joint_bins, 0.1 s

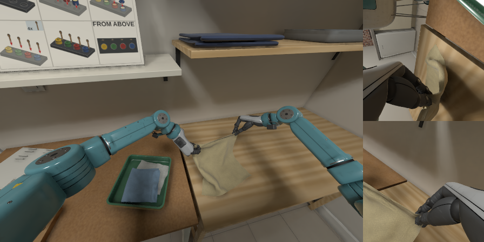R joints 32 55 -10 85 86 -64 -12, 545 -385 161, 3 38 -92, 95 27 14, 0, tips 15 45 125, 22 52 126, 2 46 125. L joints 81 -1 -82 57 114 -62 -142, 509 -157 148, 37 -67 -64, 93 26 26, 0, tips 13 -42 125, 21 -50 126, 3 -50 125. Torso joints 284. Base. Head -12 38. Camera 162 -18 592, 77 -16 -62, -21 -98 0

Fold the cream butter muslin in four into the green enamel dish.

130 125 126 124 127 129 126 0 128 128 128 128 128 128 128 128 128 127 127 129 124 128 127 124 0 128 128 128 128 128 128 128 128 128 128 128 128 128 128 128
